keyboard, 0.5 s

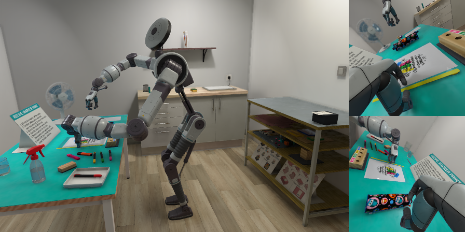R -737 449 1949, 1 100 1, -44 1 -90, 12, tips 24 35 133, 26 81 135, 9 54 93. L -692 610 1494, -1 100 7, 34 7 -94, 6, tips 24 -39 133, 26 -77 135, 9 -54 93. Base. Camera 619, -1 26 97, 100 3 0

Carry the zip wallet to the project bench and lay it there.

R> x1 L> f11 w1
